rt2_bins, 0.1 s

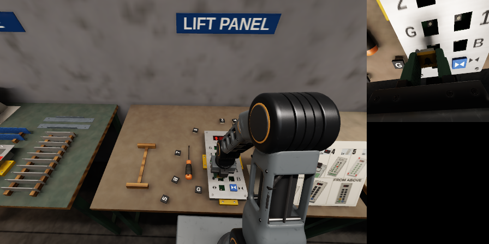R 365 22 82, 1 0 -100, 0 -100 0, 29. Base. Camera 20 169 758, 70 3 -72, 4 -100 0

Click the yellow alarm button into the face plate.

0 128 127 128 128 128 128 255 128 128 128
